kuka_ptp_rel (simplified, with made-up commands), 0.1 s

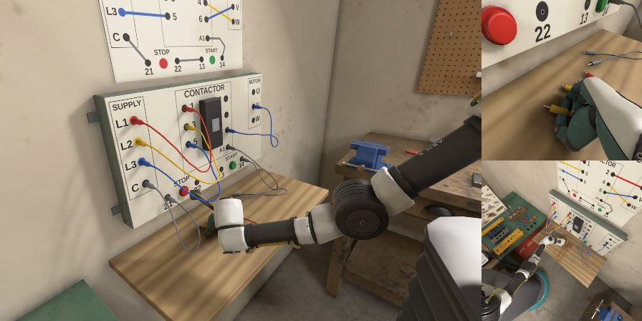R joints 37 0 34 -50 -54 127, 632 -334 -4, 50 -2 -86, -3 -100 0, 0, tips 18 38 105, 18 60 107, 6 44 67, -9 40 60, -21 39 54. Torso joints 448. Base. Camera 353 302 549, 23 -88 -41, -97 -24 -2

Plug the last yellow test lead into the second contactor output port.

PTP_REL {A1 -1.58, A2 -0.26, A3 3.46, A4 0.74, A5 -1.38, A6 -1.55}
SET_thumb({thumb_x 0.0, thumb_y 2.0, thumb_z -1.0})
SET_index({index_x 0.4, index_y -1.6, index_z -0.5})
SET_middle({middle_x 0.0, middle_y 0.0, middle_z -1.0})
